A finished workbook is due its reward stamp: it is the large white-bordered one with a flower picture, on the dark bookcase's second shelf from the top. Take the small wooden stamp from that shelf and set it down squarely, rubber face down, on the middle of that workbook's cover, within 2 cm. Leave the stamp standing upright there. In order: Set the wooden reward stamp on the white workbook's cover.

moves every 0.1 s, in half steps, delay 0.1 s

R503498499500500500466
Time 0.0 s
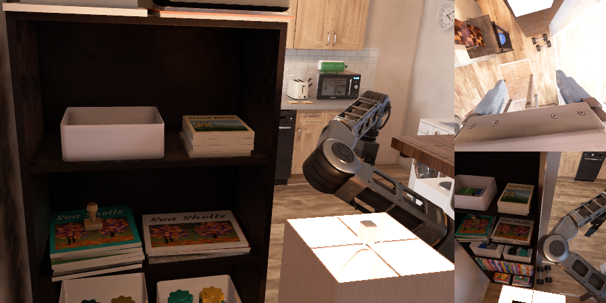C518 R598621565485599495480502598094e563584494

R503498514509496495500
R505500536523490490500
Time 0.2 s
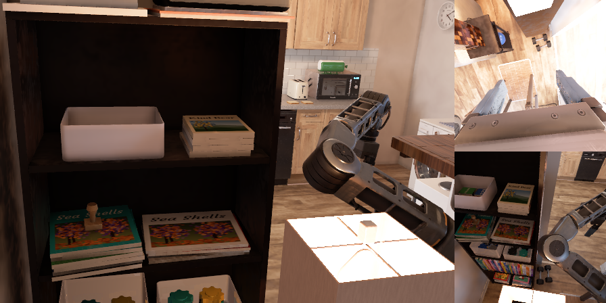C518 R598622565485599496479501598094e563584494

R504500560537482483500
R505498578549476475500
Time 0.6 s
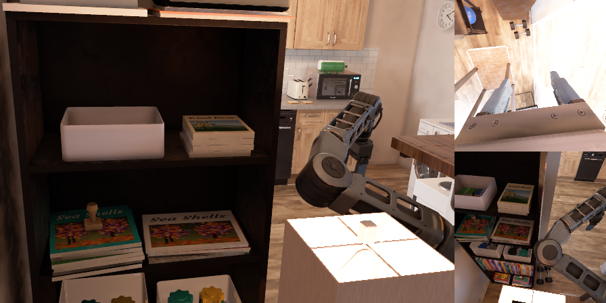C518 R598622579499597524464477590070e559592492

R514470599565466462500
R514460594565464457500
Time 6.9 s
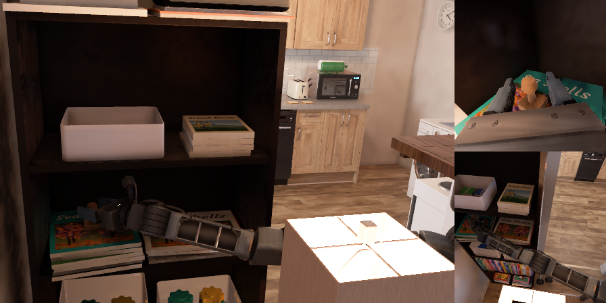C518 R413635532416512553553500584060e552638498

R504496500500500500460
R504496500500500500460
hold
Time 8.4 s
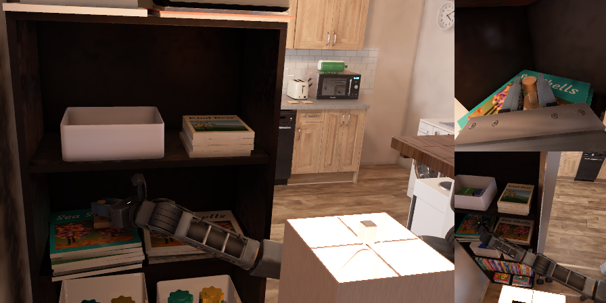C518 R424633533417513555555500583028e556658502

R603494518500508500500
R611496526500510500500
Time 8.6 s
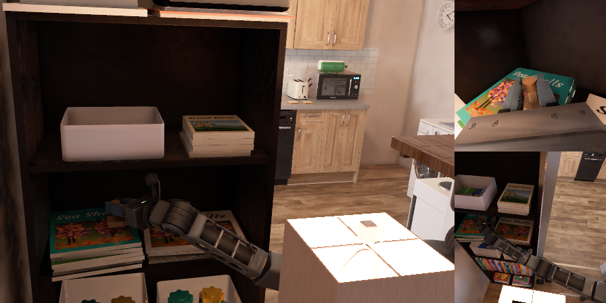C518 R432633535418513556557501582028e559664502

R610498527502510501500
R609502534502508501500
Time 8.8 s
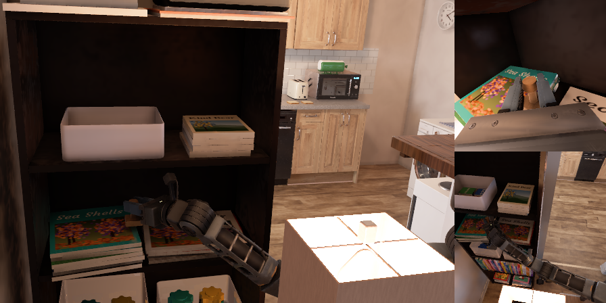C518 R443633537420513559559500581028e563674505

R607508535500508500500
R604514540499510502500
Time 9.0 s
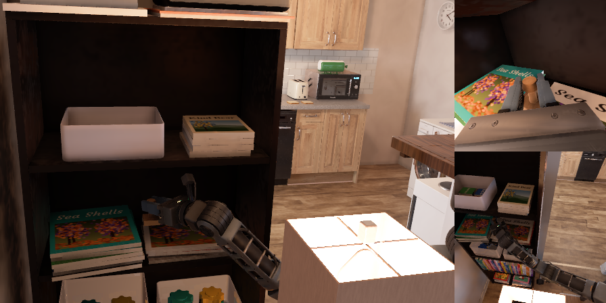C518 R458634542422513561562500579028e571686508

R599520543500508500500
R586520537500506500500e543552505
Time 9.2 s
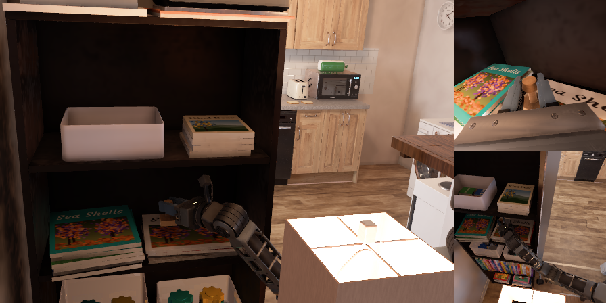C518 R466636545423512563564501577028e574690509

R573516532500506500500
R554512522500506500500
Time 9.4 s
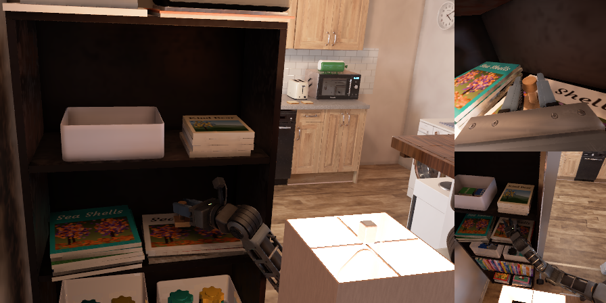C518 R475639549424513564565500576028e579696510

R538506518
R522502509
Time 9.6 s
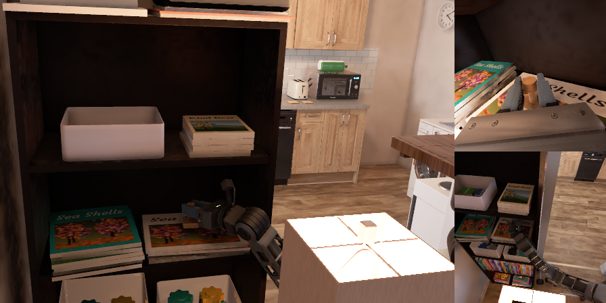C518 R480640551426513566566500575028e583700510

hold
hold
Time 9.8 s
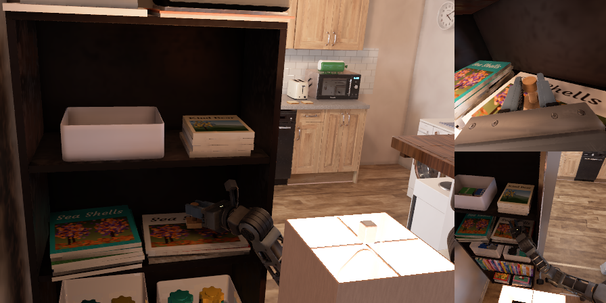C518 R481641552426513566566500575028e584700510

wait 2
R503494499
R503492499
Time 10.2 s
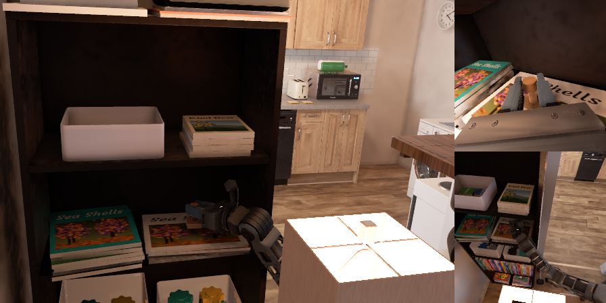C518 R481641552426513566567500575028e584700510

hold
R504494500
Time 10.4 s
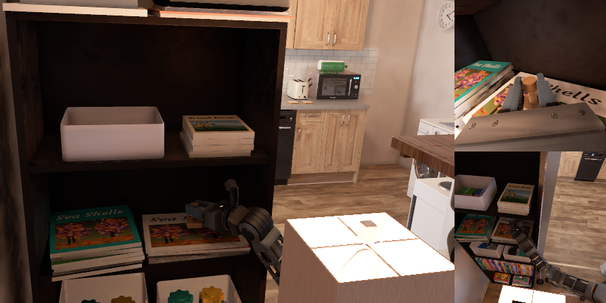C518 R481640552426513566567500575028e584700510

R504496500
hold
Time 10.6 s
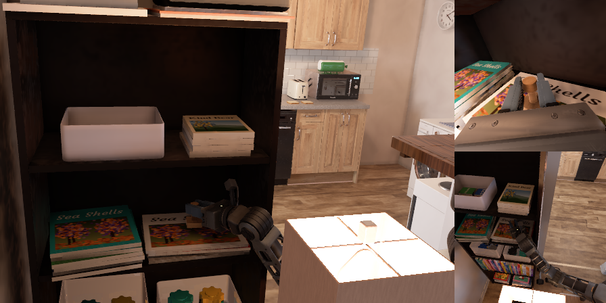C518 R482640552426513566566500575028e584700510

R502498501
R497506503
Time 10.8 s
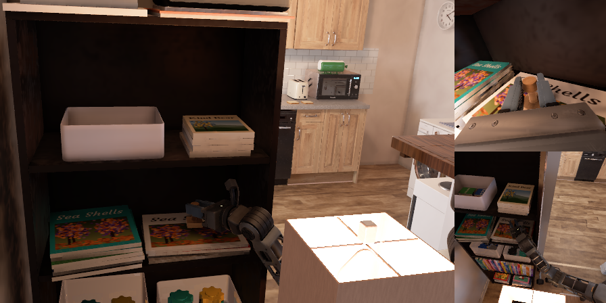C518 R482640552426513566566500575028e584700510

R493514508
R493516506
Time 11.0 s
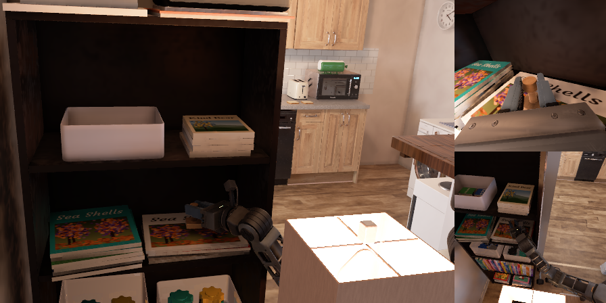C518 R481641552426513566567500575028e584700510

R498512504
R502508501
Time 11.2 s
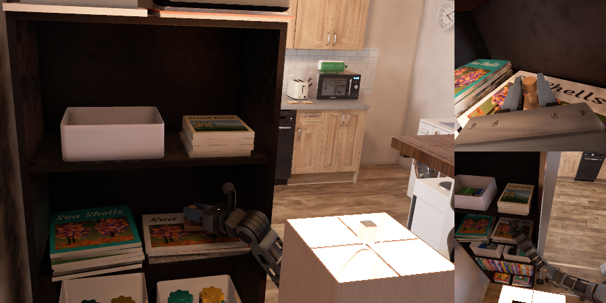C518 R480643553426513566567500575028e584701510

R502504501
hold
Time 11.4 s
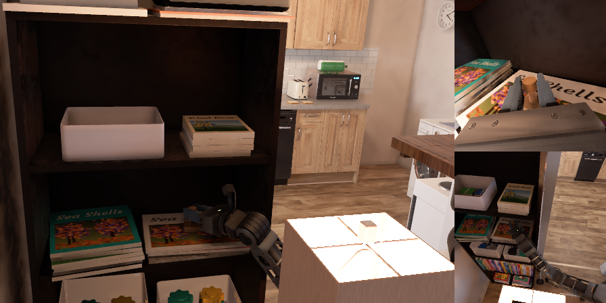C518 R480644553426512566566500575028e585702510

hold
R502504501498502499528
hold
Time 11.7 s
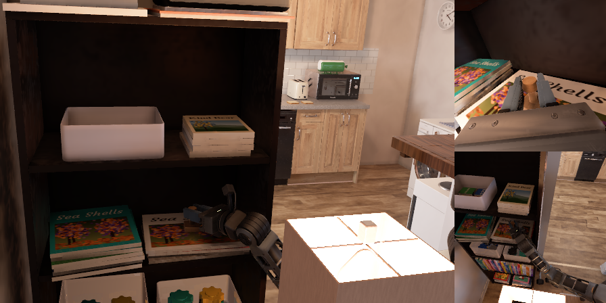C518 R480644553426512566567500575028e585702510

hold
hold
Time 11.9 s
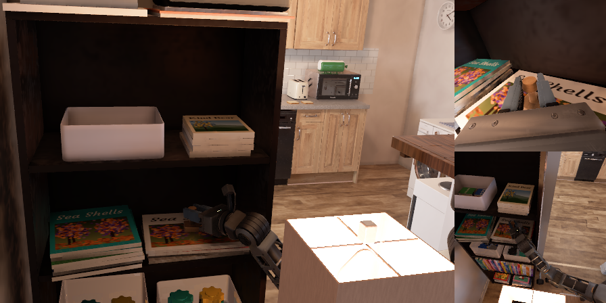C518 R480644553426512567567500574028e585702510

hold
hold
